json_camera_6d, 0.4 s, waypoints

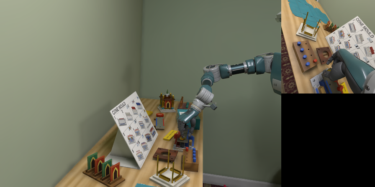R 233 214 1310, -3 97 24, -92 7 -39, 10, tips 15 28 124, 15 65 125, 7 42 73, -10 42 64, -22 39 59. Base. Camera 617, 3 -97 -24
{"arm": {"position": [0.233, 0.214, 1.310], "rotation": [0.390, 0.230, -0.891, -0.920, 0.068, -0.385], "gripper": 0.010, "thumb": [0.015, 0.028, 0.124], "index": [0.015, 0.065, 0.125], "middle": [0.007, 0.042, 0.073], "ring": [-0.010, 0.042, 0.064], "little": [-0.022, 0.039, 0.059]}, "base": [0.000, 0.000, 0.000]}

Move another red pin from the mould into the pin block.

{"arm": {"position": [0.234, 0.178, 1.450], "rotation": [0.606, 0.206, -0.768, -0.795, 0.122, -0.594], "gripper": 0.011, "thumb": [0.015, 0.028, 0.124], "index": [0.015, 0.065, 0.125], "middle": [0.006, 0.043, 0.074], "ring": [-0.010, 0.040, 0.066], "little": [-0.021, 0.039, 0.060]}, "base": [0.000, 0.000, 0.000]}
